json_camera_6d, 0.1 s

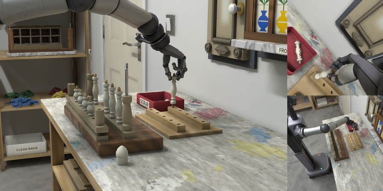R 99 -61 1464, 0 98 20, 94 -7 33, 12, tips 12 27 104, 20 51 105, 6 52 105, -8 31 55. Base. Camera 364, 0 -98 -20
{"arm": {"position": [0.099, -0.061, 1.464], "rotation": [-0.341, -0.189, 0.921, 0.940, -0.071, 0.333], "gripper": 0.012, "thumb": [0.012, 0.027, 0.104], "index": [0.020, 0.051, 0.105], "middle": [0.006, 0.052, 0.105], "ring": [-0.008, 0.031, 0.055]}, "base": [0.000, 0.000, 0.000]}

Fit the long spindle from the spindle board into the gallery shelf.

{"arm": {"position": [0.099, -0.097, 1.457], "rotation": [-0.341, -0.189, 0.921, 0.940, -0.071, 0.334], "gripper": 0.000, "thumb": [0.014, 0.041, 0.100], "index": [0.019, 0.045, 0.103], "middle": [0.005, 0.046, 0.103], "ring": [-0.008, 0.031, 0.055]}, "base": [0.000, 0.000, 0.000]}
